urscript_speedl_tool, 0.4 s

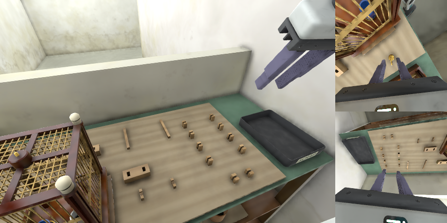R 235 160 323, -5 87 49, -100 0 -9, 39. L -519 500 126, 0 100 0, -13 0 -99, 40. Base. Head -25 37. Camera 588, 0 60 80, 100 0 0

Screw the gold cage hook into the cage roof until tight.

speedl(in_tool([0.000, 0.000, 0.000, 0.00, 0.00, 0.00]), a=5) # right
rq_move(178) # right
speedl(in_tool([-0.001, 0.001, 0.084, 0.00, 0.00, 0.00]), a=5) # left
rq_move(176) # left
set_base([0.000, 0.000, 0.000])
set_head([0.00, 0.00])
